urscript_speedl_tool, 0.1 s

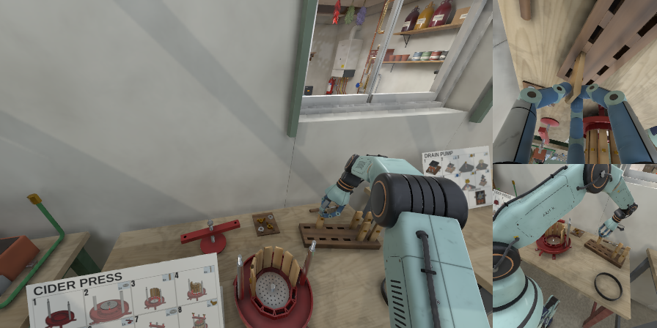R 337 563 541, -30 95 1, -3 0 -100, 6, tips 0 -14 146, 7 7 145, -7 7 144. Base. Camera 693, 0 50 86, 100 0 0

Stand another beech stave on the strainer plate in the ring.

speedl(in_tool([-0.023, -0.001, -0.071, 0.03, 0.00, -0.05]), a=5)
rq_move(255)
set_thumb([0.000, 0.000, 0.000])
set_index([0.000, 0.000, 0.000])
set_middle([-0.019, -0.002, 0.010])
set_base([0.000, 0.000, 0.00])
